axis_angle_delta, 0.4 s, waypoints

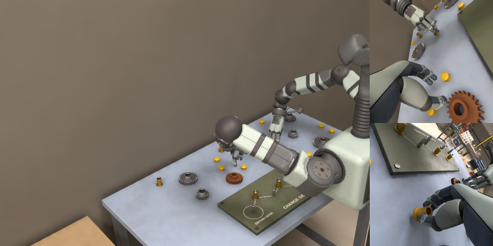R 524 -153 45, 0 0 -100, -41 91 0, 13, tips 13 25 104, 20 50 105, 5 51 105, -8 34 53. L 518 101 72, -2 -1 -100, -43 90 0, 35, tips 12 -16 105, 20 -63 106, 5 -63 105, -8 -34 55. Base. Camera -586 1197 1209, 68 -52 -52, -63 -77 -6

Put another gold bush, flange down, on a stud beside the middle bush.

right position: -5.5 3.9 2.5; rotation: -0.01 0.00 -1.00 2.6; gripper: 0.0; thumb: 0.0 0.9 -0.2; index: -0.1 -0.5 -0.1; middle: 0.0 -0.5 -0.2; ring: 0.0 0.0 -0.3
left position: 9.7 -4.2 -0.2; rotation: 0.04 -0.06 1.00 11.5; thumb: 0.0 0.0 0.0; index: 0.0 0.1 -0.1; middle: 0.0 0.0 0.0; ring: 0.0 0.0 0.0
base: 0.0 0.0 0.0
